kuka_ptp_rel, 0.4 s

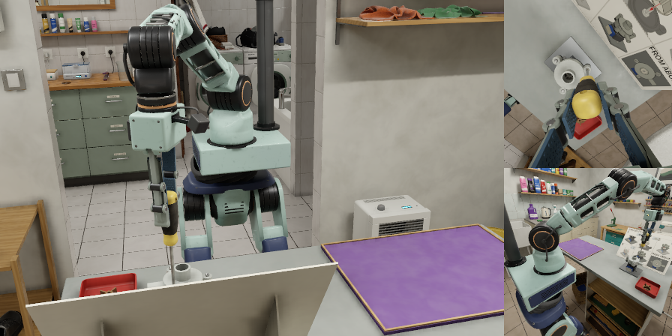R joints 34 52 33 48 -26 85 -74, 633 -228 273, 0 0 -100, 90 -44 0, 31. Torso joints 400. Base. Camera 1452 -252 636, -92 20 -34, 22 97 -2

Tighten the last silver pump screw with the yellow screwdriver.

PTP_REL {A1 0.80, A2 0.07, A3 2.20, A4 0.07, A5 -1.66, A6 0.62, A7 1.05}
GRIP(0.0)
